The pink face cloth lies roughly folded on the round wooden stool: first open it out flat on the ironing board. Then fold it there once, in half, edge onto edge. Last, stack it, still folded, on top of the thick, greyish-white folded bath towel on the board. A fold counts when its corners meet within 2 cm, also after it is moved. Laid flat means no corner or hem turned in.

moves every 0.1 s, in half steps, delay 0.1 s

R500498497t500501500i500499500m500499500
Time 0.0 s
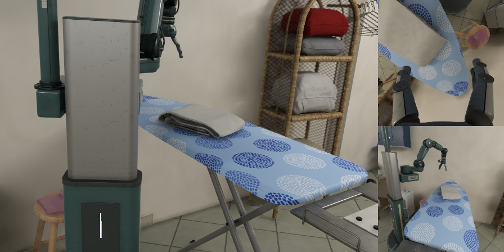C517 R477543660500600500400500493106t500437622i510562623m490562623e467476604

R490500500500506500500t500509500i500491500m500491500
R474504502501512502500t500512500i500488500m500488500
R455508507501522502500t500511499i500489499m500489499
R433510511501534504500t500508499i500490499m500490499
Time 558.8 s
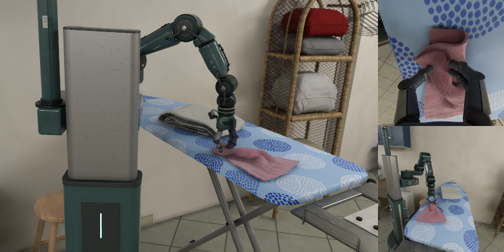C517 R537612573507600506577491563025t500480622i510520623m490519623e498511577

Rt500505500i500496500m500495500
R496498498t500505500i500496500m500495500
R495498496t500505500i500496500m500495500
R495498496t500506500i500495500m500495500
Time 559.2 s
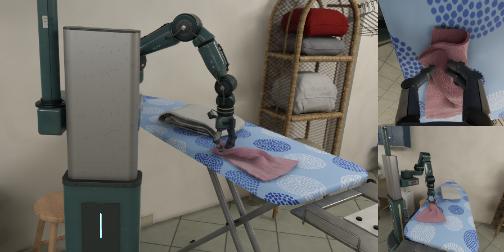C517 R537612572507600506577491563016t500485623i510516623m490515623e497511577

R495498496t500506500m500494500
R495498496i500495500
Ri500495500
R496500498t500502499i500499500m500498499
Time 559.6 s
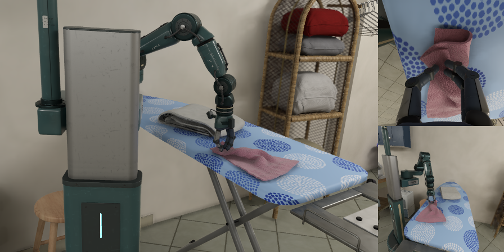C517 R536612571507600506577491563006t500491623i510512623m490510624e497510576

Rt500512495i500493497m500490496
Rt500519490i500487494m500484493
Rt500514493i500490496m500488495
Rt500505498i500496499m500495498
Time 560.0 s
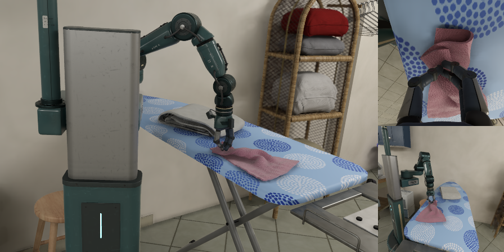C517 R536612571507600506577491563000t500499619i510506621m490503621e497510576

Rt500491504i500503503m500505502
Rt500491503i500503502
hold
hold
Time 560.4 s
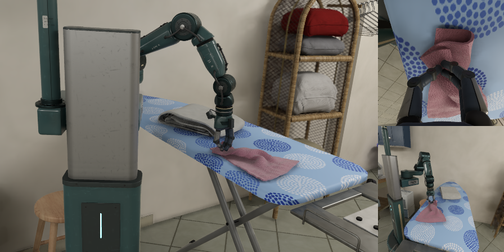C517 R536612571507600506577491563000t500493622i510507623m490506623e497510576

hold
R501496502t500493500i500507500m500508500
R504492502500500503500t500485500i500516500m500516500
R504492502498500504500t500484500i500517500m500517500
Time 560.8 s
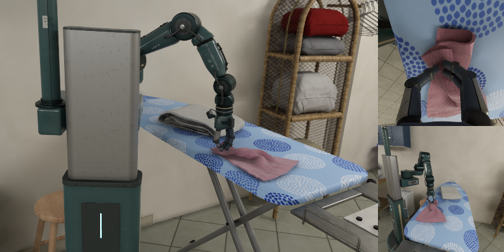C517 R536611572506600506577492563013t500485622i510513623m490513623e497510577

R504492502497500502500
R502492503497500502500
R502492503496500505500
R502494503496500505500
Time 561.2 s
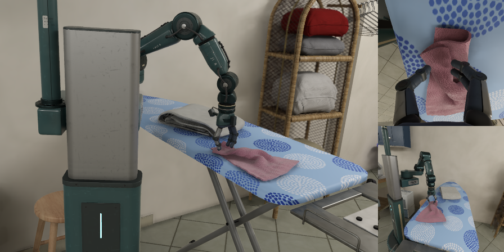C517 R537610572503600503577496563036t500474622i510525623m490525623e498510578

R504498505495498506500
R503504508493496508500
R502510509493494508500
R499516506495496504500
